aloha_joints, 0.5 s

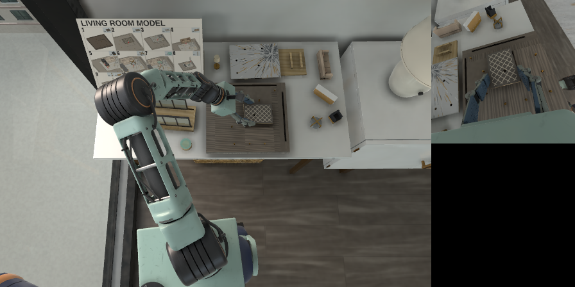R joints -21 61 -32 105 155 -27 121, 475 -217 82, -7 -64 -77, -99 10 1, 75. Torso joints 459. Base. Camera 70 -48 1172, 26 -3 -96, -12 -99 0
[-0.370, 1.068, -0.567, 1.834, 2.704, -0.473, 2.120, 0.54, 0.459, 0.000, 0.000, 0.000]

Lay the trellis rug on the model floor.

[-0.345, 1.074, -0.553, 1.838, 2.695, -0.457, 2.129, 0.47, 0.458, 0.000, 0.000, 0.000]
